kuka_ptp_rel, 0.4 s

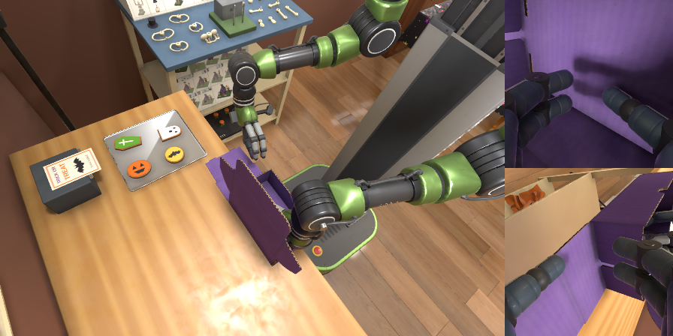R joints 21 -15 95 16 -82 -101, 367 -175 825, 18 81 -55, 11 54 83, 39, tips 0 -29 145, 12 28 147, -12 28 146. L joints -22 1 83 -7 -84 -62, 454 10 808, 10 -56 -83, -4 83 -56, 24, tips 0 20 145, 12 -21 147, -12 -21 147. Torso joints 734. Base. Camera 680 145 1486, -36 -37 -86, -82 56 11

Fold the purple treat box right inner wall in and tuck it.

R: PTP_REL {A1 15.49, A2 10.78, A3 -30.40, A4 10.80, A5 6.40, A6 -20.93}
L: GRIP(58.8)
